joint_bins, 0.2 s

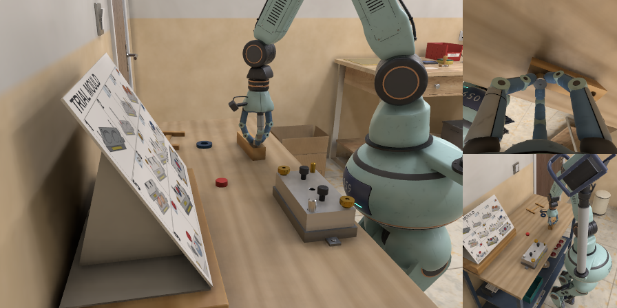R joints 31 14 131 9 28 56, 288 -182 58, 0 0 -100, -7 -100 0, 16, tips 0 -15 145, 15 8 146, -14 8 146. Torso joints 270. Base. Camera 562 871 428, -17 -92 -36, -98 18 0

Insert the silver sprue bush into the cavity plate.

128 124 128 127 132 129 60 128 127 129 128 128 128 128 128 128 128 128 128 128
